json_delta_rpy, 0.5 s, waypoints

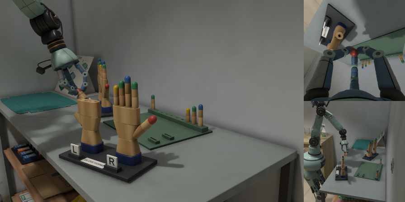R 393 27 203, 26 -28 -92, 90 42 12, 16, tips 0 -16 146, 13 8 146, -14 9 146. Base. Camera 24 -882 372, 59 78 -22, 79 -61 -3

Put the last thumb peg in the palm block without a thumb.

{"arm": {"position": {"x": -44.5, "y": 4.5, "z": -18.9}, "rotation": {"roll": -2.9, "pitch": 5.6, "yaw": 9.3}, "grip": 0.01, "thumb": {"thumb_x": 0.0, "thumb_y": 19.8, "thumb_z": -11.0}, "index": {"index_x": -21.0, "index_y": -15.0, "index_z": -15.0}, "middle": {"middle_x": 21.0, "middle_y": -14.0, "middle_z": -15.0}}, "base": {"forward": -0.2, "left": 0.0, "turn_left": 0.0}}
